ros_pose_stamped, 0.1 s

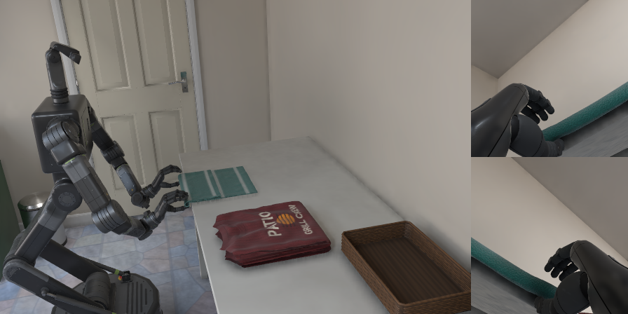R 439 -130 808, 100 0 -2, 2 0 100, 40, tips 15 17 125, 21 73 126, 4 71 125, -12 72 122, -28 74 110. L 434 122 808, 100 0 -3, -3 0 -100, 40, tips 15 -18 125, 21 -75 126, 4 -71 125, -12 -72 121, -28 -74 109. Base. Camera 374 -1808 1667, 16 91 -38, 98 -20 -7
right_pose: {position: {x: 0.4392, y: -0.1300, z: 0.8078}, orientation: {x: 0.507, y: 0.504, z: 0.494, w: 0.495}}
right_gripper: {position: 0.0398}
right_thumb: {thumb_x: 0.0150, thumb_y: 0.0174, thumb_z: 0.1246}
right_index: {index_x: 0.0206, index_y: 0.0733, index_z: 0.1256}
right_middle: {middle_x: 0.0041, middle_y: 0.0710, middle_z: 0.1253}
right_ring: {ring_x: -0.0122, ring_y: 0.0717, ring_z: 0.1216}
right_little: {little_x: -0.0279, little_y: 0.0736, little_z: 0.1095}
left_pose: {position: {x: 0.4341, y: 0.1215, z: 0.8077}, orientation: {x: -0.505, y: 0.508, z: -0.492, w: 0.494}}
left_gripper: {position: 0.0401}
left_thumb: {thumb_x: 0.0149, thumb_y: -0.0181, thumb_z: 0.1246}
left_index: {index_x: 0.0206, index_y: -0.0753, index_z: 0.1257}
left_middle: {middle_x: 0.0039, middle_y: -0.0713, middle_z: 0.1254}
left_ring: {ring_x: -0.0124, ring_y: -0.0718, ring_z: 0.1213}
left_little: {little_x: -0.0279, little_y: -0.0737, little_z: 0.1092}
base: {forward: 0.0000, left: 0.0000, turn_left: 0.000}

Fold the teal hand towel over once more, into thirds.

right_pose: {position: {x: 0.4392, y: -0.1300, z: 0.8092}, orientation: {x: 0.507, y: 0.504, z: 0.494, w: 0.495}}
right_gripper: {position: 0.0306}
right_thumb: {thumb_x: 0.0149, thumb_y: 0.0224, thumb_z: 0.1246}
right_index: {index_x: 0.0206, index_y: 0.0673, index_z: 0.1256}
right_middle: {middle_x: 0.0041, middle_y: 0.0660, middle_z: 0.1253}
right_ring: {ring_x: -0.0122, ring_y: 0.0667, ring_z: 0.1216}
right_little: {little_x: -0.0279, little_y: 0.0686, little_z: 0.1095}
left_pose: {position: {x: 0.4340, y: 0.1215, z: 0.8091}, orientation: {x: -0.505, y: 0.508, z: -0.493, w: 0.494}}
left_gripper: {position: 0.0309}
left_thumb: {thumb_x: 0.0149, thumb_y: -0.0232, thumb_z: 0.1246}
left_index: {index_x: 0.0206, index_y: -0.0693, index_z: 0.1257}
left_middle: {middle_x: 0.0039, middle_y: -0.0663, middle_z: 0.1254}
left_ring: {ring_x: -0.0124, ring_y: -0.0678, ring_z: 0.1213}
left_little: {little_x: -0.0279, little_y: -0.0686, little_z: 0.1092}
